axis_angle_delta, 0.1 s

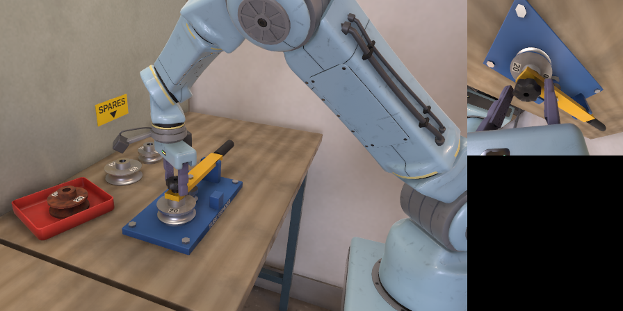R 556 -14 94, 0 0 -100, 81 -59 0, 52. Base. Camera 227 547 446, 30 -86 -42, -94 -34 4

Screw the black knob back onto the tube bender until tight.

position: 0.5 1.2 0.0; rotation: 0.00 0.00 1.00 28.0
base: 0.0 0.0 0.0
